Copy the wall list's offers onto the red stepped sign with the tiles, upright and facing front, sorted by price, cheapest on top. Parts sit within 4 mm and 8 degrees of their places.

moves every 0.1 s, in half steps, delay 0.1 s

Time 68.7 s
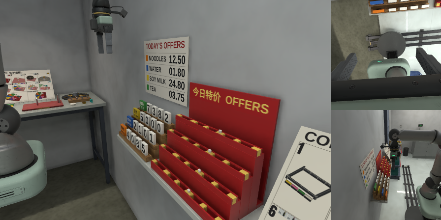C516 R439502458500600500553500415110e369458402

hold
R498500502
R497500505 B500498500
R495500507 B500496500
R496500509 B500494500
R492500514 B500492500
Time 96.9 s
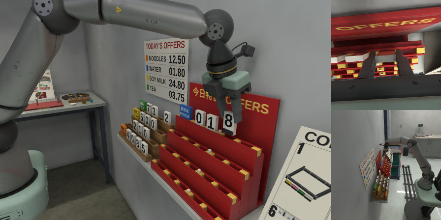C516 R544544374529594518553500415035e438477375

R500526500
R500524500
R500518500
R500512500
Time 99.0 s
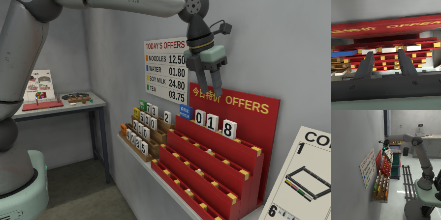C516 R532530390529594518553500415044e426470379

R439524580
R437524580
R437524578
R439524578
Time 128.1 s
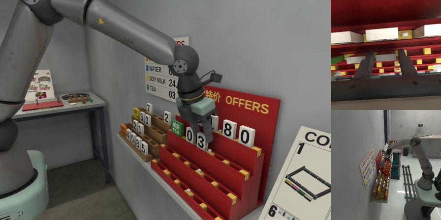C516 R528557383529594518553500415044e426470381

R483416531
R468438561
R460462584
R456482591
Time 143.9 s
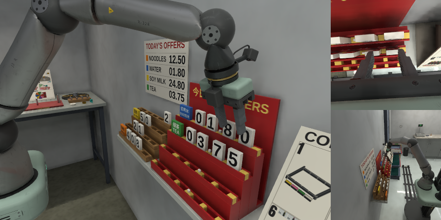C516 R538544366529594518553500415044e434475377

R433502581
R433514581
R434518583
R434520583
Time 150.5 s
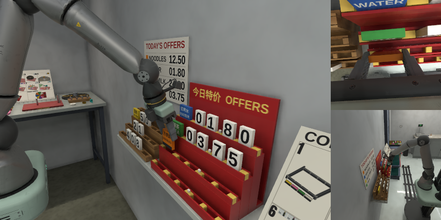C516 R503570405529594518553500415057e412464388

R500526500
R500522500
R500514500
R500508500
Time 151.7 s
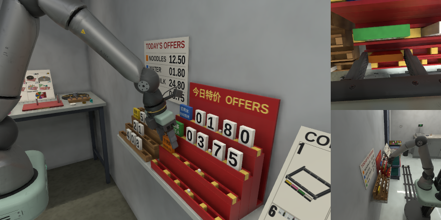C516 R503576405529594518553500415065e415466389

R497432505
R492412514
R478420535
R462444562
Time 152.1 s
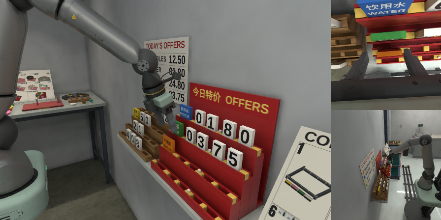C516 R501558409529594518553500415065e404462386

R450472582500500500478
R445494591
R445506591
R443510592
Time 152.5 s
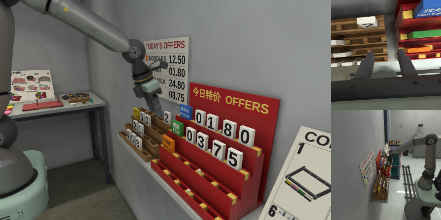C516 R491555425529594518553500415043e398460386

R443516592
R445524589
R451542580
R461562564
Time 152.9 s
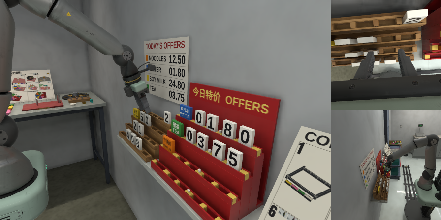C516 R477561447529594518553500415043e396461391

R475576543
R489580518
R498568502
R500550498
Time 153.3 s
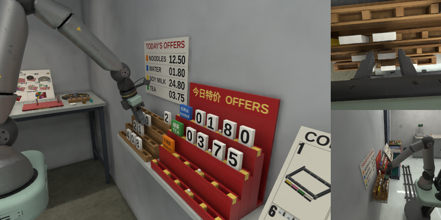C516 R474578453529594518553500415043e402464400

R500530498
hold
hold
hold
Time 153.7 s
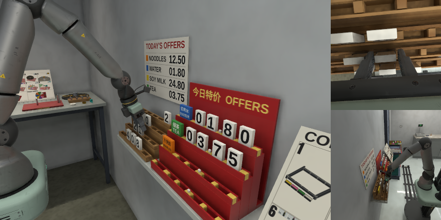C516 R474582452529594518553500415043e404465402

hold
R500500500500500500483
hold
hold
hold
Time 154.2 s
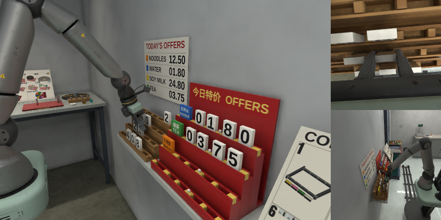C516 R474582452529594518553500415035e404465402

R500486500
R500462502
R505438493
R514422477
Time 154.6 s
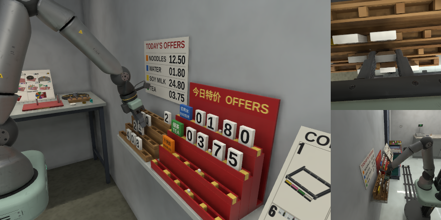C516 R474574452529594518553500415035e401463398

R527424457
R539444436
R549464422
R554478415
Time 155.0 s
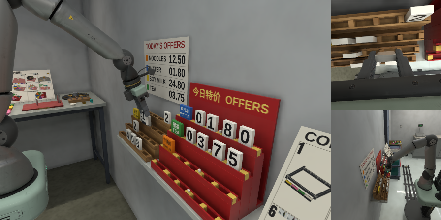C516 R482561439529594518554500416035e397461389

R553484413
R554488415
R553490413
R555490413
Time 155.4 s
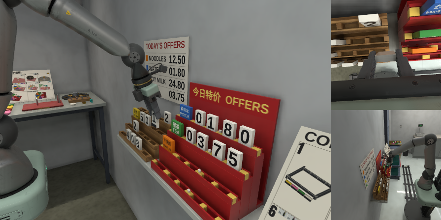C516 R494558420529594518553500415035e401461386

R553490411
R555492411e531508501
R554500415
R552514419
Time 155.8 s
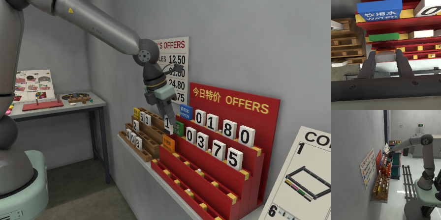C516 R505556403529594519554500416035e405462385

R542532429
R526550455
R514552477
R506544491
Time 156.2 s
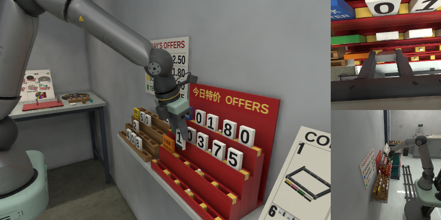C516 R513564390529594518553500415035e416465385

R500528498
R498512502
hold
hold
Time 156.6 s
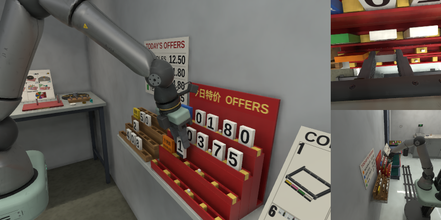C516 R513570389529594518553500415035e419467385

R500506500
R500516500
R500524500
R500526500
R500524500
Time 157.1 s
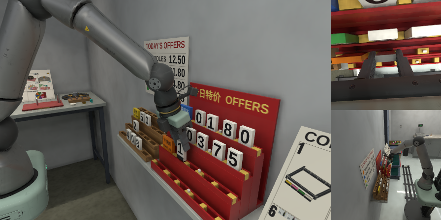C516 R513573389529594518553500415035e421468385

R500518500
hold
hold
R500502500
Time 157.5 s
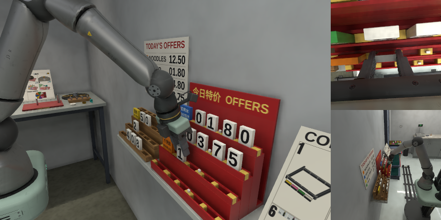C516 R513576389529594518553500415035e423469385

hold
R500502500500500500510
R500502500500500500509
hold
hold
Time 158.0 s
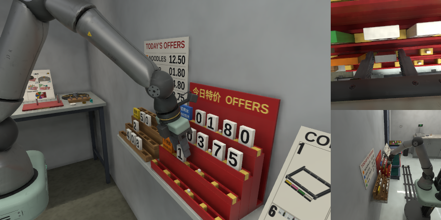C516 R513577389529594518553500415044e423469385

R500494500
R500470500
R500442502
R499416506
R497402515
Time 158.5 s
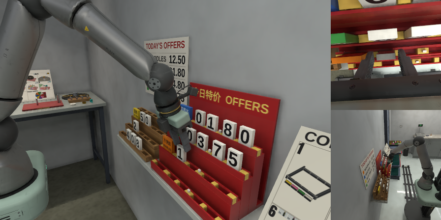C516 R513568390529594518553500415044e417466385

R491408540
R486426570
R484444590
R481456599
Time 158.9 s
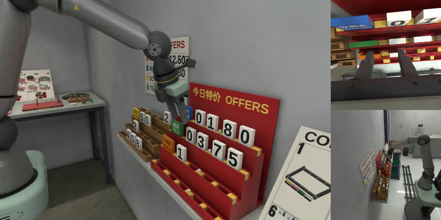C516 R512550398529594518553500415044e410463385

R480466603
R478472606
R481480607
R480498603
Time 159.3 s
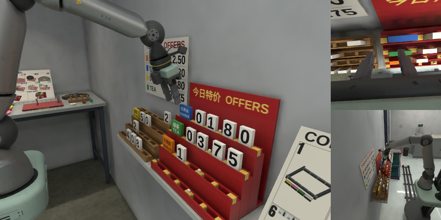C516 R506541424529594518553500415044e405463390

R484536582
R490568555
R495584527
R497580507
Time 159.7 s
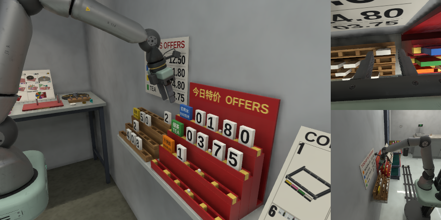C516 R503549439529594518553500415044e407464395

R500562498
R500544498
R500522500
R500506500
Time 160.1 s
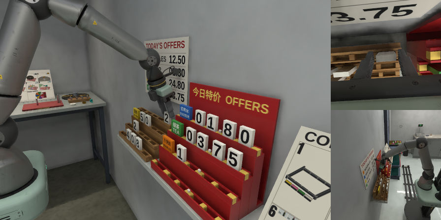C516 R503563440529594518553500415044e412466398

hold
hold
R500500500500500500482
hold
hold
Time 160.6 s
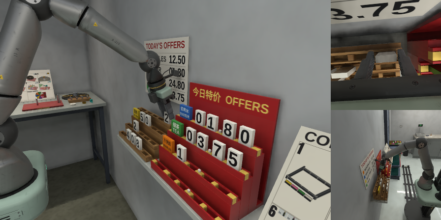C516 R503564440529594518553500415035e412467398

hold
R500486500
R500462500
R499434496
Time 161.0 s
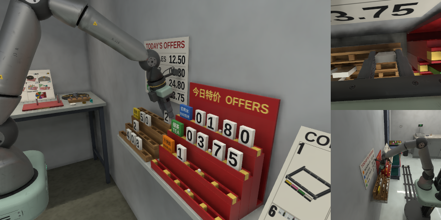C516 R503560440529594518553500415035e411466397

R500414490
R498420468
R496446434
R495474407
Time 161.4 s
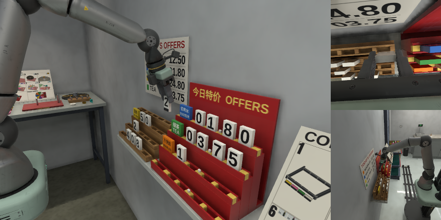C516 R503544432529594518553500415035e404463391

R496496399
R500510400
R508516399
R519518401
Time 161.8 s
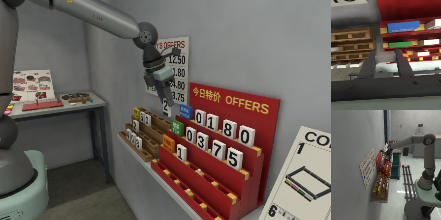C516 R503544412529594519553500416035e401461385

R529520403
R542522409
R552522415e556516506
R555532423
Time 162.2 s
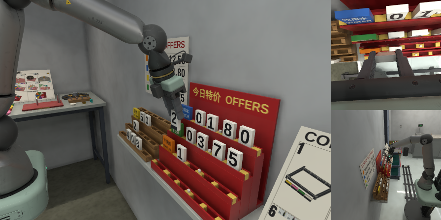C516 R510549391529594519553500415035e407462383

R551550434
R538564450
R520568474
R506560491
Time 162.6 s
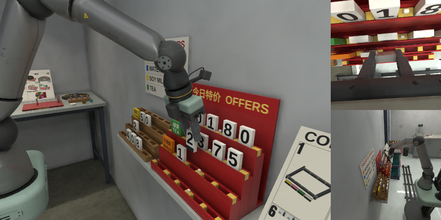C516 R520561379529594519554500416035e421467383

R502546498
R500528500
R500512500
hold
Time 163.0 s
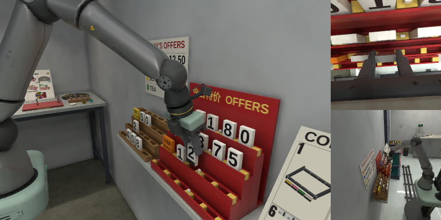C516 R521570378529594518553500415035e426470383

hold
R498506500
R498516500
R500524500
R500526500
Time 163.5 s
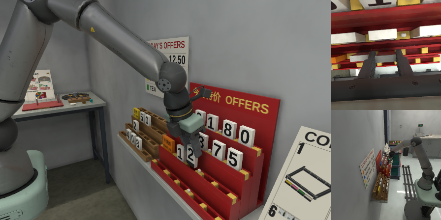C516 R520571378529594518553500415035e427470383

R500522502
R500516500
R500510500
hold
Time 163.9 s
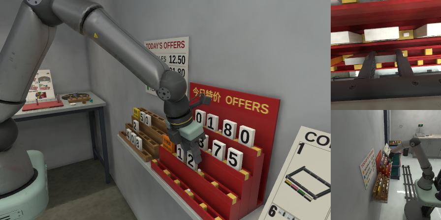C516 R521576378529594518553500415035e429472383

hold
R500502500500500500510
R500502500500500500509
hold
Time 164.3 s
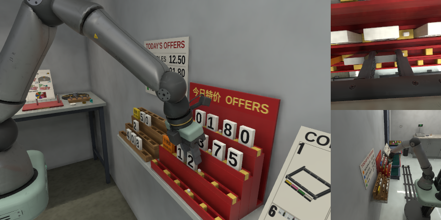C516 R520576378529594518554500416044e429472383

hold
R500484500
R500460500
R499432504
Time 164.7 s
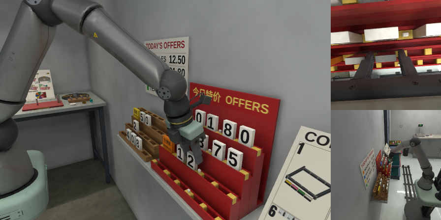C516 R521572378529594518553500415044e427471383

R496412511
R483414531
R468436561
R460460582
